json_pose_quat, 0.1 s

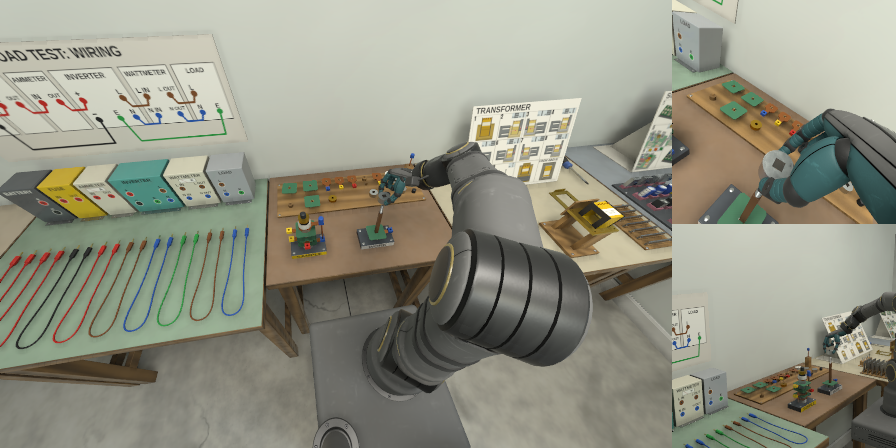R 413 -57 183, -4 39 -92, 99 11 0, 15, tips 13 21 104, 13 59 105, 5 38 52. Base. Head -10 52. Camera 13 146 614, 61 -11 -79, -17 -99 0
{"arm": {"position": [0.413, -0.057, 0.183], "rotation": [0.147, -0.652, -0.731, -0.135], "gripper": 0.015, "thumb": [0.013, 0.021, 0.104], "index": [0.013, 0.059, 0.105], "middle": [0.005, 0.038, 0.052]}, "base": [0.000, 0.000, 0.000], "head": [-0.173, 0.909]}

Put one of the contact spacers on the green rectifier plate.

{"arm": {"position": [0.408, -0.057, 0.179], "rotation": [0.150, -0.652, -0.731, -0.134], "gripper": 0.000, "thumb": [0.014, 0.030, 0.102], "index": [0.014, 0.050, 0.103]}}
